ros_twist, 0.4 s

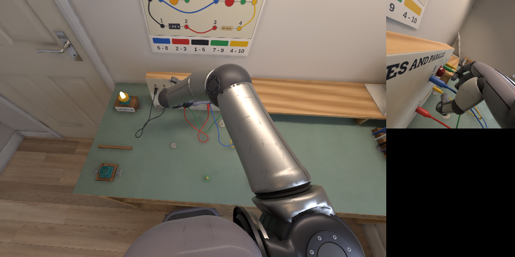R 566 -147 136, 37 -48 -80, -21 -88 43, 20, tips 13 16 90, 14 63 92, 5 36 62, -8 34 55. Base. Head -8 60. Camera 117 -10 682, 50 -7 -87, -14 -99 0

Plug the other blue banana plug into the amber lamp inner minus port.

twist: {linear: {x: -0.018, y: 0.021, z: 0.043}, angular: {x: 0.00, y: 0.00, z: 0.00}}
gripper: {position: 0.021}
thumb: {thumb_x: 0.000, thumb_y: 0.000, thumb_z: 0.000}
index: {index_x: 0.000, index_y: 0.000, index_z: 0.000}
middle: {middle_x: 0.000, middle_y: 0.000, middle_z: 0.000}
ring: {ring_x: 0.000, ring_y: 0.000, ring_z: 0.000}
cmd_vel: {linear: {x: 0.000, y: 0.000}, angular: {z: 0.000}}
head: {pan: 0.00, tilt: 0.00}
